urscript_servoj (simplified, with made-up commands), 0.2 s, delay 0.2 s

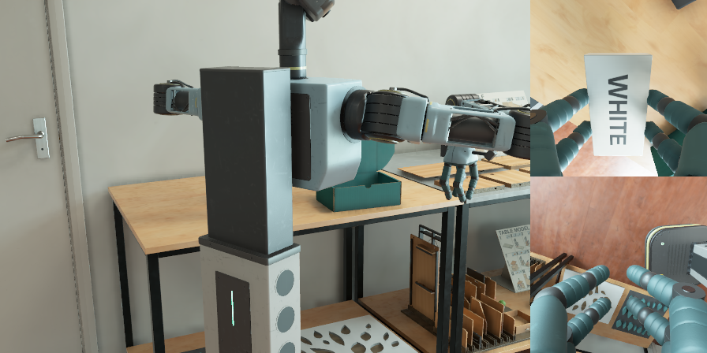R joints 73 63 -74 119 84 -94 -122, 414 -238 141, 0 0 -100, -100 7 0, 15, tips 19 -16 131, 19 16 131, -19 16 131, -19 -16 131. L joints 91 91 -97 131 -94 86 54, 345 340 129, 0 1 -100, 97 25 0, 49, tips 18 32 130, 19 -33 131, -19 -33 131, -19 32 131. Torso joints 689. Base. Camera -981 -877 545, 71 67 -23, 68 -73 -3
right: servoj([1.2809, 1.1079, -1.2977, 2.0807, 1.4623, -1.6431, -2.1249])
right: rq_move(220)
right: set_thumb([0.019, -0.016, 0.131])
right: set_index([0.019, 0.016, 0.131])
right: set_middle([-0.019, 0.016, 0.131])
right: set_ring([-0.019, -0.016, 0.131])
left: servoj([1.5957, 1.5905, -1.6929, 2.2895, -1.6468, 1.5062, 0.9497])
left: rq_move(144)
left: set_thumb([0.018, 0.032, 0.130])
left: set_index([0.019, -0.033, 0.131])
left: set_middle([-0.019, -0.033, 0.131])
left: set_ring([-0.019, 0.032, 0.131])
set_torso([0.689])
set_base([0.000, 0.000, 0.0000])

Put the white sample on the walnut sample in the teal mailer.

right: servoj([1.2813, 1.1106, -1.2975, 2.0834, 1.4637, -1.6420, -2.1246])
right: rq_move(219)
right: set_thumb([0.019, -0.016, 0.132])
right: set_middle([-0.019, 0.017, 0.132])
left: servoj([1.6251, 1.0796, -1.7153, 2.1935, -1.6078, 1.4767, 1.1828])
left: rq_move(178)
left: set_thumb([0.018, 0.011, 0.125])
left: set_index([0.019, 0.000, 0.120])
left: set_middle([-0.019, 0.000, 0.120])
left: set_ring([-0.019, 0.001, 0.120])
